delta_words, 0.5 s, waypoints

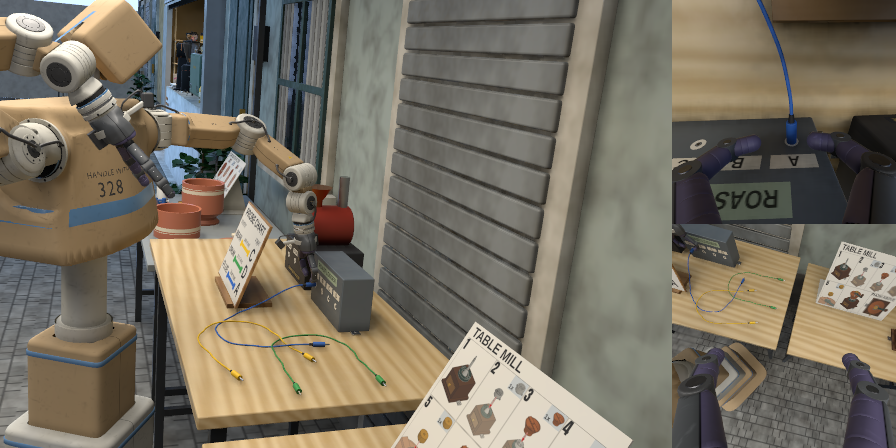R -293 242 1174, 53 81 25, 51 -7 -86, 126, tips 0 -74 146, 0 74 147. L -21 632 1902, 17 98 7, -33 -1 94, 45, tips 0 31 131, 0 -30 131. Base. Camera 710, 2 23 97, 100 -9 0

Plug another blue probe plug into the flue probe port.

R near 2 tipaway 0 L right 18 up 6 near 195 tipaway 3 cw 6 tipleft 5 open 1t500500499i500499500 B500500500
